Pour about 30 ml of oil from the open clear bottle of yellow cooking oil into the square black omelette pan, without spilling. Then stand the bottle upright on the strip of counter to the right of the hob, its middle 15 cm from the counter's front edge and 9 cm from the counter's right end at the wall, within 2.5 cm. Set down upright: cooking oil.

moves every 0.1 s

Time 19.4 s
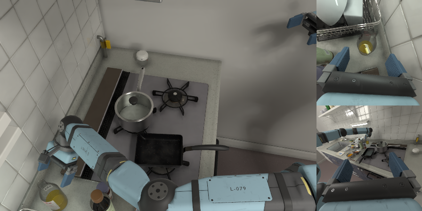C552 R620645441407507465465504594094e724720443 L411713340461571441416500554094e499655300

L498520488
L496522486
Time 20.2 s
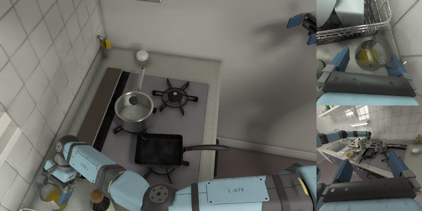C552 R620645441407507465465504594094e724720443 L407727330461571440416500554094e500661300

hold
L500500500500500500460
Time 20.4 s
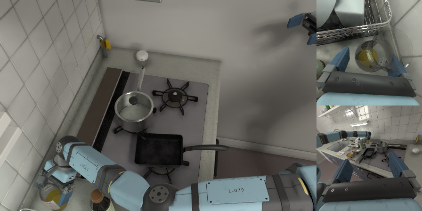C552 R620645441407507465465504594094e724720443 L407727330461571441416500554094e500661300

L500500499500500500460
L500500500500500500460
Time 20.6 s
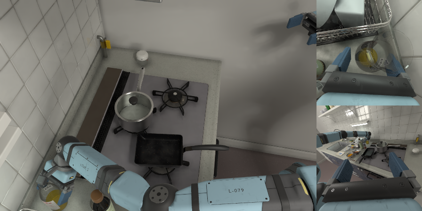C552 R620645441407507465465504594094e724720443 L407727330461571441416500554077e500661300

L500500500500500500460
L500500500500500500460
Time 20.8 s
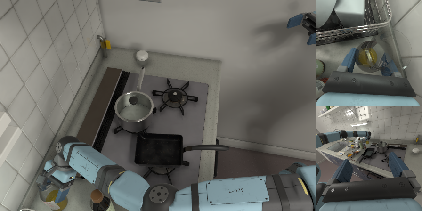C552 R620645441407507465465504594094e724720443 L407727330461571441416500554063e500661300

L500500500500500500490
L500499500500500500490
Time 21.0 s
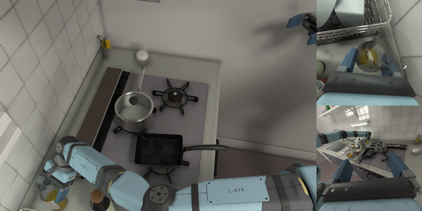C552 R620645441407507465465504594094e724720443 L407727330461571440416500554063e500661300

L500495500500500500490
L500489500e498491497
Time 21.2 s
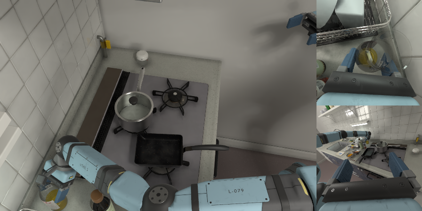C552 R620645441407507465465504594094e724720443 L407726330461571441416500554063e500661300

L500479500
L500471500
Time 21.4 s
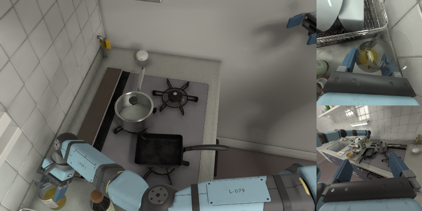C552 R620645441407507465465504594094e724720443 L407721330461571441416500554063e499658299

L500468500
L501470500
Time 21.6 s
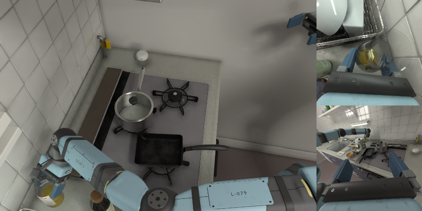C552 R620645441407507465465504594094e724720443 L407715330461571441416500554063e499655296

L500477500
L500485500
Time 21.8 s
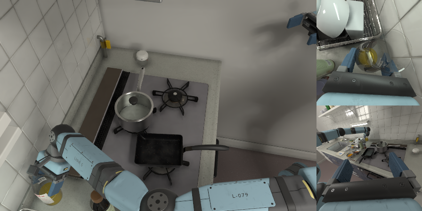C552 R620645441407507465465504594094e724720443 L407710330462571441416500554063e499653294

L500493501
hold
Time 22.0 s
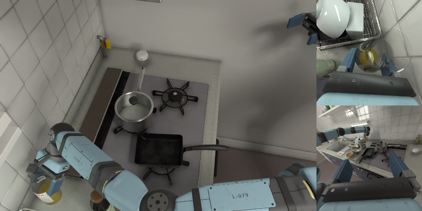C552 R620645441407507465465504594094e724720443 L407708330462571441416500554063e499652294

hold
L501498502499501500500
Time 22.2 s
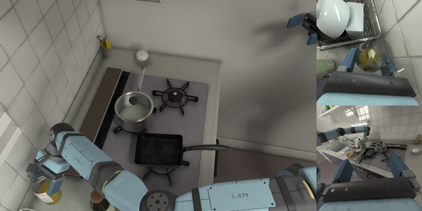C552 R620645441407507465465504594094e724720443 L407708330462570440416500554063e499652294

L501496504498502499500
L502494507496505499500
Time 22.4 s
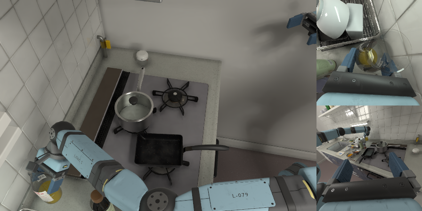C552 R620645440407507465465504594094e724720443 L407708331461570440417501556063e499652294

L503493510494508498500
L505490513492510498500
